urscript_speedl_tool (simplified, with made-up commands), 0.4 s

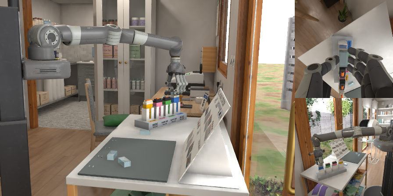R 172 261 1760, 1 100 -8, 72 -6 -69, 21, tips 0 -24 175, 30 20 178, 0 20 178, -30 19 178. Base. Camera 438, 0 17 99, 100 -1 0

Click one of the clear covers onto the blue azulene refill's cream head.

speedl(in_tool([0.001, -0.002, 0.029, 0.00, 0.00, 0.00]), a=5)
rq_move(243)
set_thumb([0.000, -0.046, 0.018])
set_index([0.000, 0.027, 0.009])
set_middle([0.000, 0.032, 0.010])
set_ring([0.000, 0.027, 0.009])
set_base([0.000, 0.000, 0.000])
